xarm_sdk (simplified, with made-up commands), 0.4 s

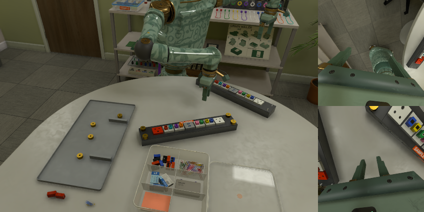R 471 -284 86, 1 0 -100, 32 -95 0, 33. L 435 293 234, 0 0 -100, 0 -100 0, 110. Base. Camera 1010 -1127 763, -57 56 -61, 69 72 1
right.set_servo_cartesian([471.4, -284.1, 86.4, -179.9, -0.4, 18.4])
right.set_gripper_position(251)
left.set_servo_cartesian([434.6, 293.0, 233.7, 179.9, 0.2, 0.1])
left.set_gripper_position(850)
base.move(0.0, 0.0, 0.0)

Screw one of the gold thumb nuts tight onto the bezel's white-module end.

right.set_servo_cartesian([435.5, -392.9, 86.3, -180.0, -0.1, 31.1])
left.set_servo_cartesian([434.5, 293.0, 233.7, 179.9, 0.2, 0.1])
base.move(0.0, 0.1, 0.0)
